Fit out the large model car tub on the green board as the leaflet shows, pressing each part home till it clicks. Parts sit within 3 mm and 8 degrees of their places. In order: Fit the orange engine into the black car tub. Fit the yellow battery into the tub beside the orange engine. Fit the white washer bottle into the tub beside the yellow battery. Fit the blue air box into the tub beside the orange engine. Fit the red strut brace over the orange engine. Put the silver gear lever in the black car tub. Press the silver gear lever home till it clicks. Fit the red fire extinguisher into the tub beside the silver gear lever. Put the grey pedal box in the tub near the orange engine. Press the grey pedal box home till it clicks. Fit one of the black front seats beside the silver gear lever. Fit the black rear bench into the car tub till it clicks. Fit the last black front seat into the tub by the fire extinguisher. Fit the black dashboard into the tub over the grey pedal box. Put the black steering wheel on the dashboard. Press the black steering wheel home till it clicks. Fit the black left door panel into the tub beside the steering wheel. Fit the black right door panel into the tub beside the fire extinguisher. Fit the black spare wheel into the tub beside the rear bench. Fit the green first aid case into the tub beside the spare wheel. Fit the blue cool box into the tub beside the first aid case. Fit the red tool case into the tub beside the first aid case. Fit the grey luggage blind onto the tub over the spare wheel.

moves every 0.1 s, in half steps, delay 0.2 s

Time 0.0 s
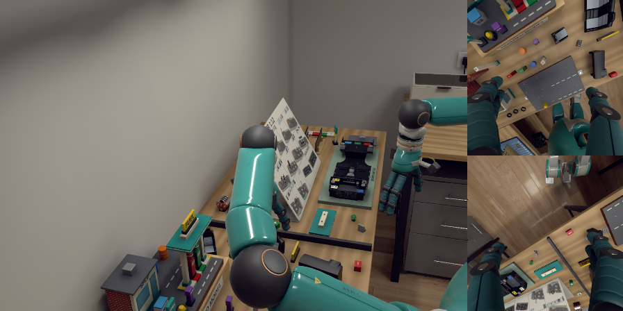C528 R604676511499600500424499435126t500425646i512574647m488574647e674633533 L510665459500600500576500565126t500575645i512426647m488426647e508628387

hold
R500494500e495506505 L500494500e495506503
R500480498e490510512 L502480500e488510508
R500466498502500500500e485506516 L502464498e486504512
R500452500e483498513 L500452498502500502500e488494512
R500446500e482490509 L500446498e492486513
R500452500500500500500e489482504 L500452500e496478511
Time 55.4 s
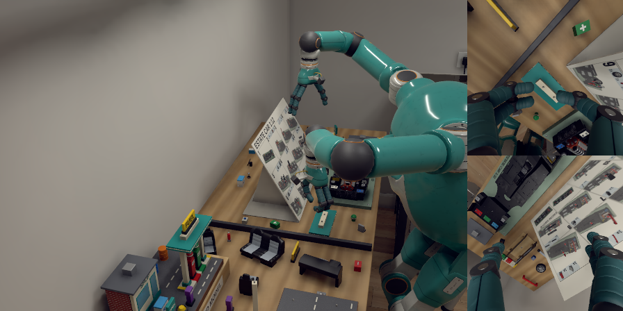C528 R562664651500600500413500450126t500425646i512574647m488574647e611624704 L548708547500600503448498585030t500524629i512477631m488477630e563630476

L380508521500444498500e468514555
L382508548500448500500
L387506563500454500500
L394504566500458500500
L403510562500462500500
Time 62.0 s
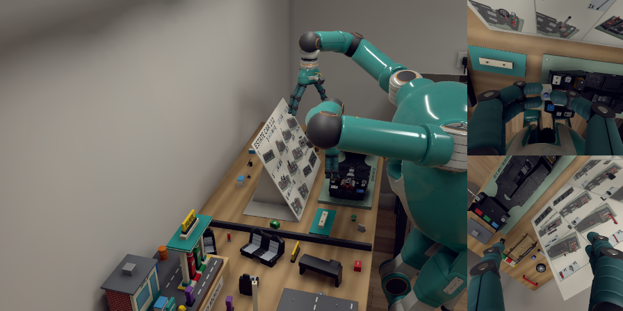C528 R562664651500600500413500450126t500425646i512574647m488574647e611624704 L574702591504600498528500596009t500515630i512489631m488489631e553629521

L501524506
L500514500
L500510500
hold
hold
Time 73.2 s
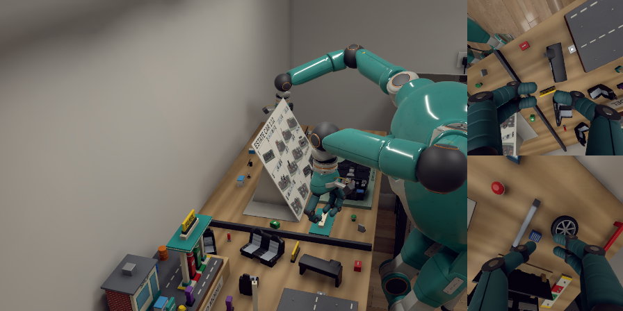C528 R540712706496599514475485596026t500478645i512520647m488520647e615636708 L552686506501600500425500434023t500521629i512481631m488481631e596619447

R500498500
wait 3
Rt500498501i500503501m500503501
Rt500485505i500516504m500516504
Rt500468505i500534504m500534504
Rt500455500i500542500m500542500
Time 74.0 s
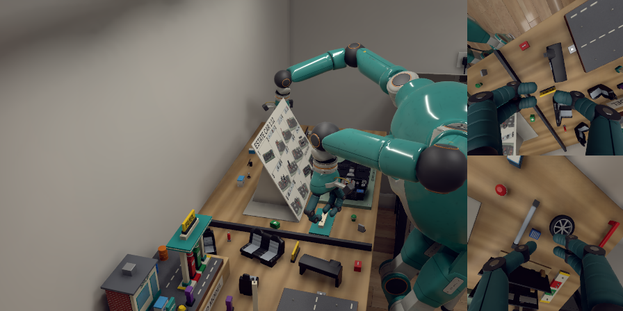C528 R540711706496599514475485596028t500477646i512522647m488522647e615636708 L552686506501600500425500434023t500521629i512481631m488481631e596619447

Rt500464497i500540496m500540496
Rt500475494
Rt500488496
hold
hold
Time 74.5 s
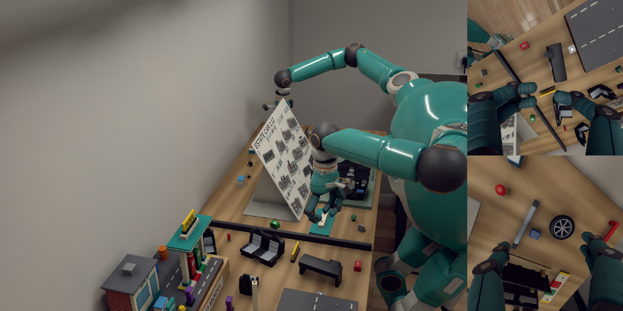C528 R540711706496599514475485596126t500429647i512572648m488572648e615636708 L552686506501600500425500434023t500521629i512481631m488481631e596619447

hold
B500499500
B499495500
B498489500
B496483500
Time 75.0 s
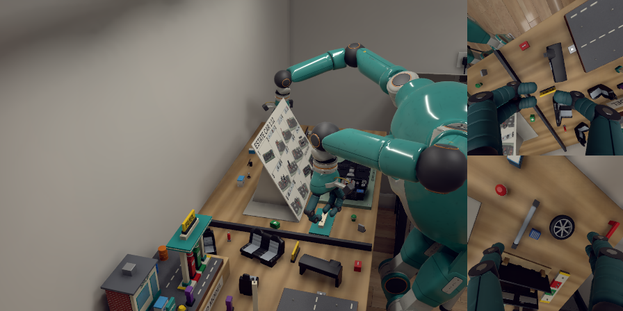C528 R540711706496599514475485596126t500425645i512574647m488574647e615636709 L552686506501600500425500434023t500521629i512481631m488481631e597619448

B495477501
B494473501
B494470501
B494467500
B493465501
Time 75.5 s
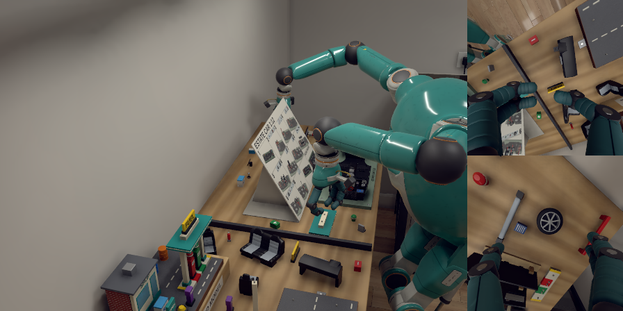C528 R543711717496599514475485596126t500425645i512574647m488574647e618636721 L556686517501600500425500434023t500521629i512481631m488481631e600619460

B492464501
B493465501
B493467500
B494469501
B494472501
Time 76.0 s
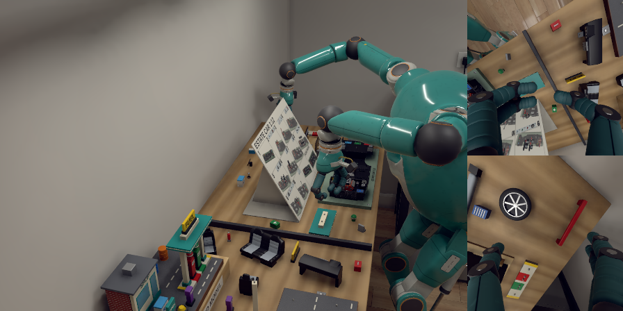C528 R548711736496599514474485596126t500425645i512574647m488574647e623636740 L561686536501600500425500434023t500521629i512481631m488481631e606619479

B495476501
B496481500
B497487500
B499493500
hold
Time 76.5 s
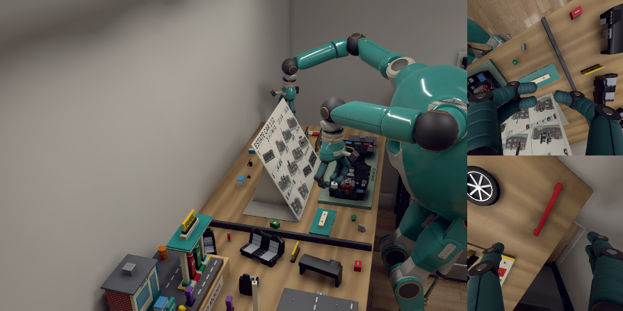C528 R551711749496599514474485595126t500425645i512574647m488574647e626636751 L565686549501600500425500434023t500521629i512481631m488481631e609619490

hold
hold
hold
hold
hold
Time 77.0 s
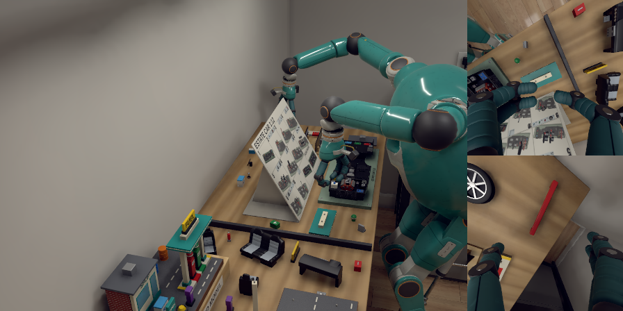C528 R551711750496599514474485595126t500425645i512574647m488574647e626636752 L565686549501600500425500434023t500521629i512481631m488481631e609619491

hold
hold
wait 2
R499500496500488498500t500509500i500492500m500492500
R498500489501472496500t500513500i500488500m500488500
R497500481499458494500t500512500
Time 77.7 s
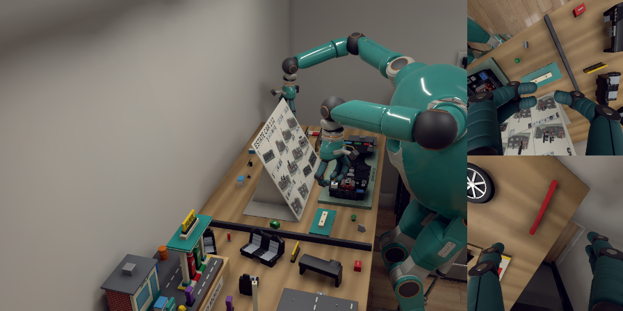C528 R551711750496599514471485594126t500426646i512572647m488572647e626636752 L565686549501600500425500434023t500521629i512481631m488481631e609619491

R496500477499444492500t500509500i500490499m500490499
R495500473500430490500t500507500i500490500m500490500
R496500469500420488500t500506500i500489500m500489500
R496500467500416488500t500505500i500489500m500489500
R494500466500412490500t500506500i500489499m500489499
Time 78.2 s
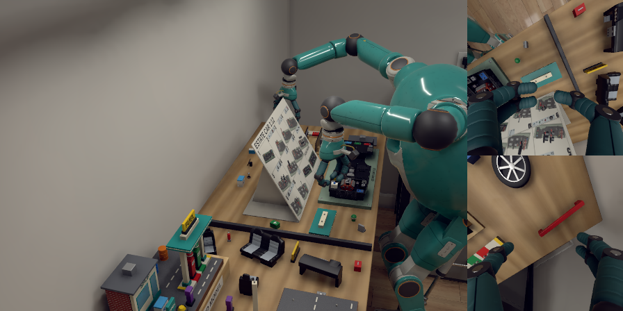C528 R550711743497599512423490563095t500443646i512555647m488555647e624637751 L565686549501600500425500434023t500521629i512481631m488481631e609619491

R494500466498412489500t500507500i500489495m500489495e485498493
R494500466498412489500t500508500i500488490m500488490
R492498464499412492500t500508499i500487485m500487485
R494502464500412490500t500508495i500489488m500489488
R494500466499412492500t500509492i500491493m500491493
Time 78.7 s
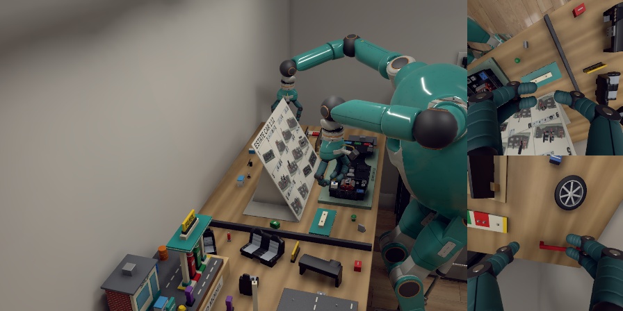C528 R548711733497600509401498486066t500452646i512535638m488535638e620638750 L565686549501600500425500434023t500521629i512481631m488481631e609619491

R492500466497410491500t500509489i500497498m500497498
R494500466497410491500t500512487i500497499m500497499
R494500464499412494500t500510491e487500494
R494500464499412496500t500508496i500499500m500499500e487500494
R494498466497412493500t500502503i500494498m500494498e483502491
